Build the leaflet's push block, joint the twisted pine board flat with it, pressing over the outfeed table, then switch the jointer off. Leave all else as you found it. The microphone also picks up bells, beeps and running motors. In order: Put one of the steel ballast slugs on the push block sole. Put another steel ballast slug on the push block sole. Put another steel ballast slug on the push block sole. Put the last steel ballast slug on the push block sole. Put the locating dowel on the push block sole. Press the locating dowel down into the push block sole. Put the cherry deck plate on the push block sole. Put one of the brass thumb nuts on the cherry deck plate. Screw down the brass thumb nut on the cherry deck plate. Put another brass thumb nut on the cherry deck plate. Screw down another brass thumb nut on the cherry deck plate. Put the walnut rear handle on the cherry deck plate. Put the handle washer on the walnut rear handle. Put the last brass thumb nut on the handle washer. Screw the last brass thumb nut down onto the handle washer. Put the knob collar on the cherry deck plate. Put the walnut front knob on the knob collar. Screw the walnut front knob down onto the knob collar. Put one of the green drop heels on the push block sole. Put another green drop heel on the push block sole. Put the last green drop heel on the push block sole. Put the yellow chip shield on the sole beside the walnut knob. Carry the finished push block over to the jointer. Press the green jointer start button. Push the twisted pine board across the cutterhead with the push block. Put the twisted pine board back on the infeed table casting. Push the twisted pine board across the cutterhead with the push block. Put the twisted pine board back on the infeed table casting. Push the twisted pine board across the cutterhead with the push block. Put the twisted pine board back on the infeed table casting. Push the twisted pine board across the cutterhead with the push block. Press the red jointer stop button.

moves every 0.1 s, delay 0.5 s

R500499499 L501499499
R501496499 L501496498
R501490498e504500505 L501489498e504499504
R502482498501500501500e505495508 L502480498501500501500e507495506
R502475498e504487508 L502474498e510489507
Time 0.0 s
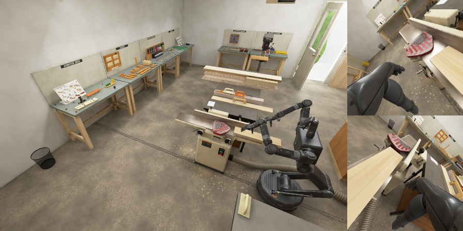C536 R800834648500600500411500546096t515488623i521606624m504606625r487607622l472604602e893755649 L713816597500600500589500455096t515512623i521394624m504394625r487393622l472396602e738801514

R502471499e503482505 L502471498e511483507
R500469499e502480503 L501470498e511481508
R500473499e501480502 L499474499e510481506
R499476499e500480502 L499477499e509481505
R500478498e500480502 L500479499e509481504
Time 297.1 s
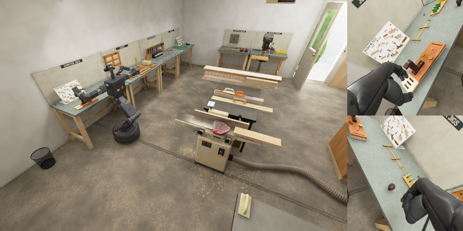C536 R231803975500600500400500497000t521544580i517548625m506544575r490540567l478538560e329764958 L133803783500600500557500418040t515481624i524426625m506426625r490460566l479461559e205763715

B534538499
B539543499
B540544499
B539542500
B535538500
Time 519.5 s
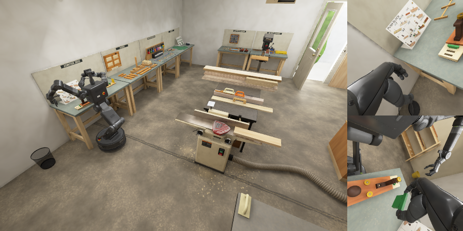C536 R118793841470596498507500400033t516513624i515578625m506544566r490542559l479540553e181765917 L071803735500600500556500417048t515485624i524422625m506422625r490460566l479461560e141707699

R489499455499482501500e465497457
R488499455499482500500e467498453
R489500455500482500500
R490502457500483501500
R493514468500485501500e481503460
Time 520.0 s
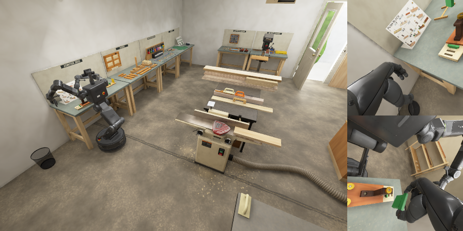C536 R111793818473596489537500407033t516513624i515578625m506544566r490542559l479540553e160766902 L071803735500600500556500417048t515485624i524422625m506422625r490460566l479461560e141706699

R496526482500489501500e490501477
R498537493500491500500e496500489
R500541500499493500500e497508494
R500546502499493500500e499519497
R501549502500493501500e497526493
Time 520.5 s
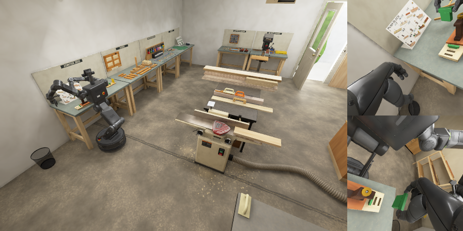C536 R105793795478596481564500423033t516513624i515578625m506544566r490542559l479540553e144765879 L071803735500600500556500417048t515485624i524422625m506422625r490460566l479461560e141706699

R501549500500493501500e497527490
R501546500500493500500e499531489
R501538501500494500500
R501527502500496500500
R501514501
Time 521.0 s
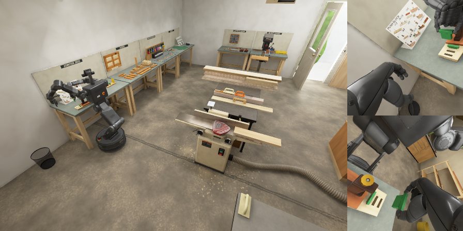C536 R104812790481595477576499435033t516513624i515578625m506544566r490542558l479540553e141769873 L071803735500600500556500417048t515485624i524422625m506422625r490460566l479461560e141706699

hold
hold
hold
hold
hold
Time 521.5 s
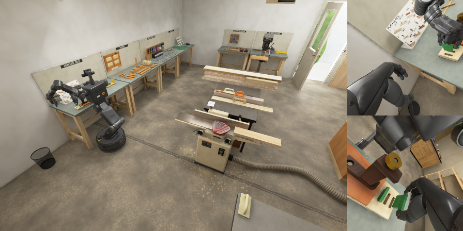C536 R104833790483595475583500444033t516513624i515578625m506544566r490542558l479540553e141782869 L071803735500600500556500417048t515485624i524422625m506422625r490460566l479461560e141706699

R502498502
hold
R502498502
hold
R501499501
hold
R501500501
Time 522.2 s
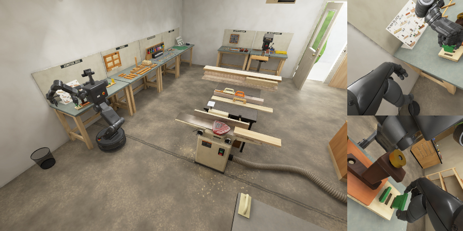C536 R104834790484595475583500444033t516513624i515578625m506544566r490542558l479540553e141783869 L071803735500600500556500417048t515485624i524422625m506422625r490460566l479461560e141706699

R502500502501499499500
R503501503503499498500
R504502504504499497500
R504503505504499497500
R504504506504498496500
R503504505504498497500
R502504503
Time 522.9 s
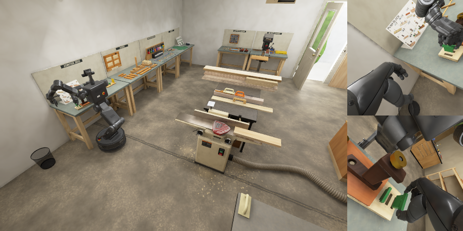C536 R104834790484596476583500444033t516513624i515578625m506544566r490542558l479540553e141783869 L071803735500600500556500417048t515485624i524422625m506422625r490460566l479461560e141706699

R502502501501500499500
hold
hold
hold
R501499501499500502500
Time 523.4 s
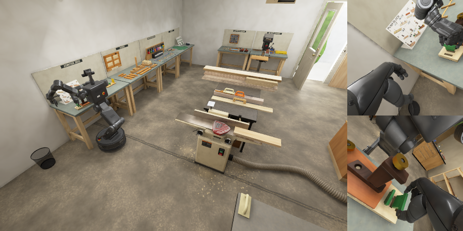C536 R106836793490598482584498446033t516513624i515578625m506544566r490542558l479540553e140783867 L071803735500600500556500417048t515485624i524422625m506422625r490460566l479461560e141706699

R502500501498500503500
R502500502497501504500
R502500502496501504500
R502500502496501503500
R502500501497501503500
hold
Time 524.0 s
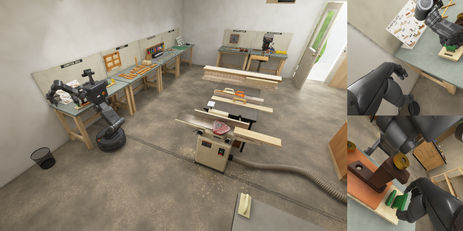C536 R106837793491598483584499446033t516513624i515578625m506544566r490542558l479540553e140783866 L071803735500600500556500417048t515485624i524422625m506422625r490460566l479461560e141706699

R501499500499500501500
hold
R501499501
hold
hold
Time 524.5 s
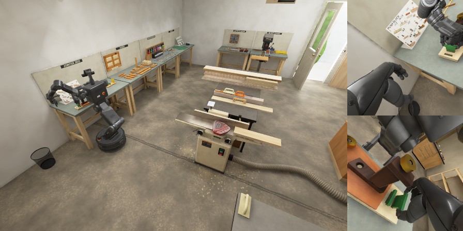C536 R106838793484596477583501445033t516513624i515578625m506544566r490542558l479540553e142785871 L071803735500600500556500417048t515485624i524422625m506422625r490460566l479461560e141706699

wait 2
R501500501
R501501501
R501503501
R501503501
R501502501e499498499
R501502501
R501502500
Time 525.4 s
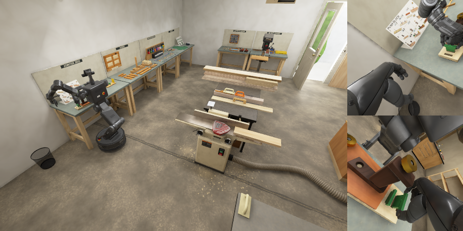C536 R107838793484596477583501445033t516513624i515578625m506544566r490542558l479540553e142785872 L071803735500600500556500417048t515485624i524422625m506422625r490460566l479461560e141706699

R501502500
R501502501
R501501501
hold
hold
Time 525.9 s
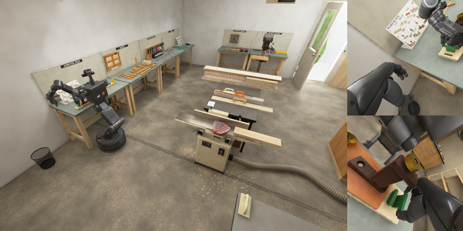C536 R107839793484596477583501445033t516513624i515578625m506544566r490542558l479540553e142785872 L071803735500600500556500417048t515485624i524422625m506422625r490460566l479461560e141706699

hold
R501500501
R501502501
R501503501
R501504500
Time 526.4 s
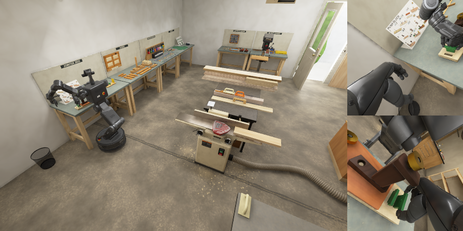C536 R107840793484596477583501445033t516513624i515578625m506544566r490542558l479540553e143786872 L071803735500600500556500417048t515485624i524422625m506422625r490460566l479461560e141706699

R501504500
R501505501
R501504501
R501504501
R501503501
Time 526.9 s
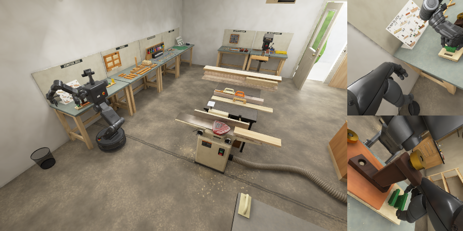C536 R107841793484596477583501445033t516513624i515578625m506544566r490542558l479540553e143786872 L071803735500600500556500417048t515485624i524422625m506422625r490460566l479461560e141706699

R501502501
R501501500
hold
hold
hold
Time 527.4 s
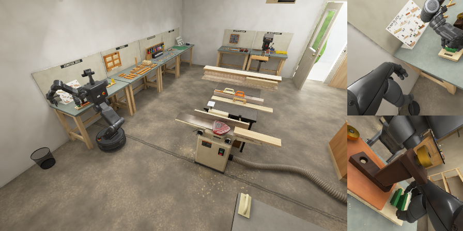C536 R107844793484596477583501445033t516513624i515578625m506544566r490542558l479540553e143788871 L071803735500600500556500417048t515485624i524422625m506422625r490460566l479461560e141706699

hold
hold
hold
hold
hold
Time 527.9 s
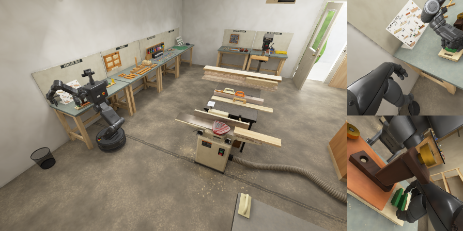C536 R107845793484596477583501445033t516513624i515578625m506544566r490542558l479540553e143788871 L071803735500600500556500417048t515485624i524422625m506422625r490460566l479461560e141706699

Rt500503500i500497500
Rt500501500i500499500
Rt500499500i500501500
Rt500498500i500502500
Rt500498500i500502500
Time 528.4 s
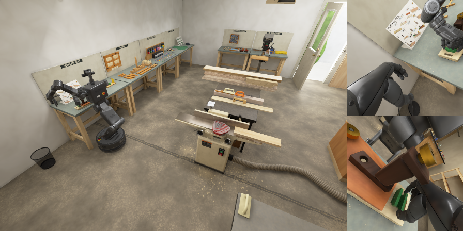C536 R107845793484596477583501445033t516513624i515578625m506544566r490542558l479540553e143788871 L071803735500600500556500417048t515485624i524422625m506422625r490460566l479461560e141706699

Rt500497500i500503500
Ri500504500m500500502r500500502l500500502
R500499501m500500505r500499504
Rm500500506r500499505
Rm500500505r500499504l500500502
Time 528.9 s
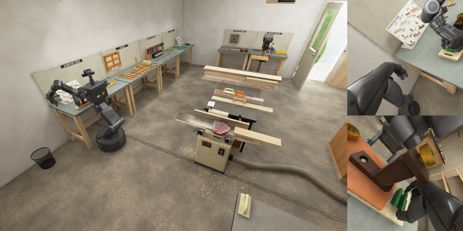C536 R107845793484596477583501445036t516511624i515580625m506544566r490542558l479540553e143788871 L071803735500600500556500417048t515485624i524422625m506422625r490460566l479461560e141706699

Rm500500503r500499503
Rt499500500m500500502r500500502l500500502
Rr500500502
Rl500500502
hold
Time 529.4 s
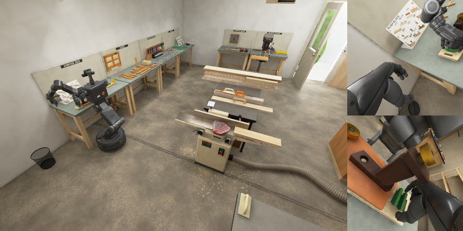C536 R107845793484596477583501445040t516509624i515584625m506544571r490541563l478540555e143788871 L071803735500600500556500417048t515485624i524422625m506422625r490460566l479461560e141706699

hold
R501498501l501499501
R501495501
R501489501
R501481501
R501478501
R501478500
R501479500i500501500
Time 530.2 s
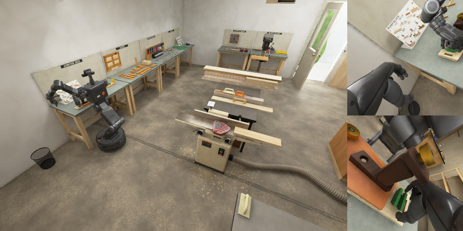C536 R107845793484596477583501445040t515509624i515584625m506544574r490540566l478540559e143788871 L071803735500600500556500417048t515485624i524422625m506422625r490460566l479461560e141706699

R501475501500502500500e498484502
R501466501500505500500e499479506
R501454501500507500500e499473507
R502448502500508500500e500474507
R503448505500509500500e503472511
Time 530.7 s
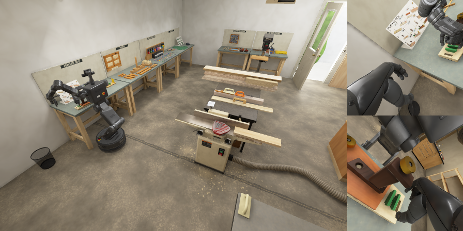C536 R107836793484596477583501445040t515509624i515584625m506544574r490540566l479539559e142785872 L071803735500600500556500417048t515485624i524422625m506422625r490460566l479461560e141706699

R506460517500512500500
R510478533500516500500
R512491546499519500500
R514497552499519500500e534497551
R515499552500519500500e537496547
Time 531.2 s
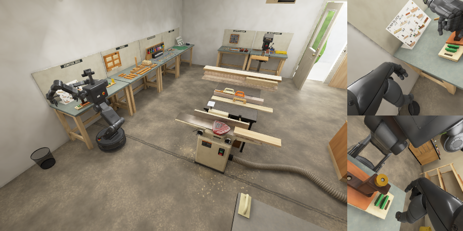C536 R107816793481596479577501437041t515509624i515585625m506544574r490540566l479539559e142774875 L071803735500600500556500417048t515485624i524422625m506422625r490460566l479461560e141706699

R515499550500519500500e540497544
R514500550500520499500e544498541
R514500552500520499500e547499538
R514499553500520500500e550497534
R515501552500520500500e550500529
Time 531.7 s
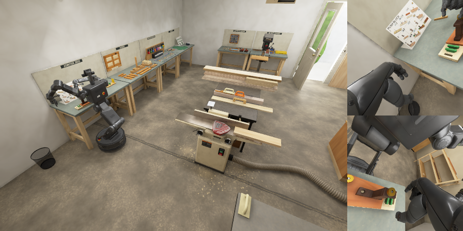C536 R111807810476596484558501419041t515509624i515585625m506544574r490540566l479539559e154768895 L071803735500600500556500417048t515485624i524422625m506422625r490460566l479461560e141706699

R514497552500520500500e552497525
R515500553500520500500e553500521
R514500553500520500500e553500517
R514500552500520500500e552501513
R514499552500519500500e550501509
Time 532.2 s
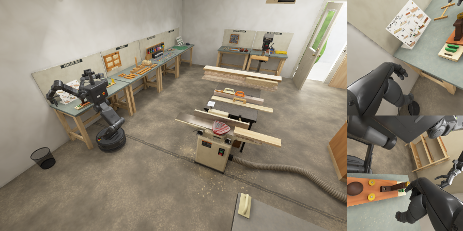C536 R119807839472596494524501403041t515509624i515585625m506544574r490540566l479539559e177767915 L071803735500600500556500417048t515485624i524422625m506422625r490460566l479461560e141707699

R514500553500520500500e550501506
R513499553500520500500
R513499552501520500500
R513500551501520499500
R513500551500520500500
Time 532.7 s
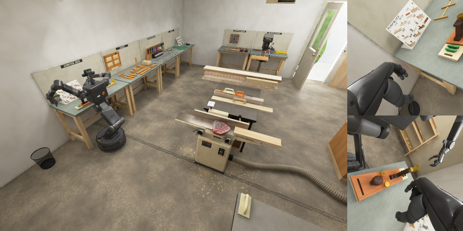C536 R127807865471596503489500401041t515509624i515585625m506544574r490540566l479539559e204767925 L071803735500600500556500417048t515485624i524422625m506422625r490460566l479461560e141706699

R512499551500520500500
R512499552500520500500
R513499552500520500500
R513500552501520500500
R512500552501520500500
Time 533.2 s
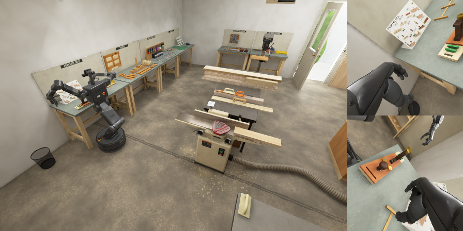C536 R134807891474596513455500411041t515509624i515585625m506544574r490540566l479539559e227768926 L071803735500600500556500417048t515485624i524422625m506422625r490460566l479461560e141707699

R512499552500520500500
R512499553500520500500
R512500552500520500500
R511503551501520500500
R512508552501520500500
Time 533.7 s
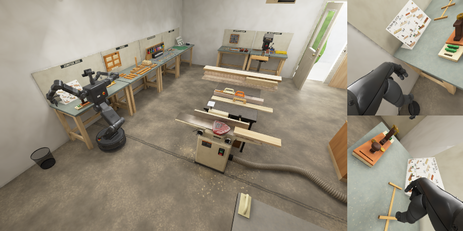C536 R141807918480596521427500431041t515509624i515585625m506544574r490540566l479539559e241769923 L072803735500600500556500417048t515485624i524422625m506422625r490460566l479461560e141707699

R512513552501520499500
R512517552500520500500
R511518550500519500500
R511519550501519500500
R511519551501520500500
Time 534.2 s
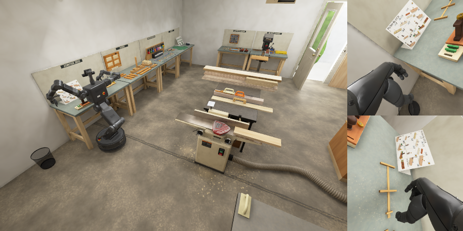C536 R148808944488596527408500461041t515509624i515585625m506544574r490540566l479539559e247769921 L072803735500600500556500417048t515485624i524422625m506422625r490460566l479461560e141707699

R512520552501521500500
R511520551501520500500e484501506
R511519551501520500500e481500506
R511518552501520500500
R511519552501520500500
